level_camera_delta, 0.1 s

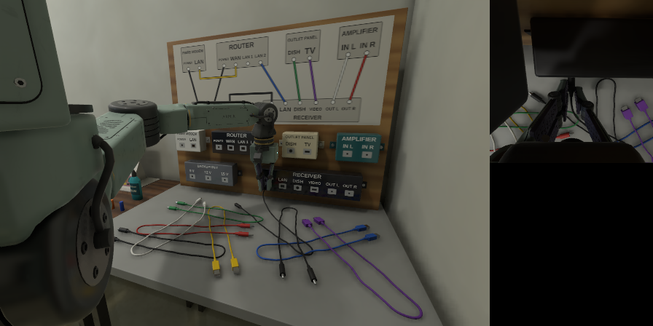R 67 267 725, 4 99 11, 94 0 -35, 11. Base. Camera 1130, 0 25 97, 100 2 0

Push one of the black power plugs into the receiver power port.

R502500506505500498491 B500500500
